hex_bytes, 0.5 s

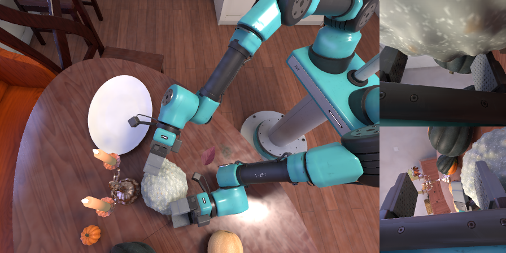R -69 546 120, -34 35 -87, -2 93 38, 75. L -7 655 -2, -97 -5 -25, 4 93 -36, 85. Camera 744, 5 91 40, 100 -5 0

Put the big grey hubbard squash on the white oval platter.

82599152F90A8B5A673338018008028008008001B4
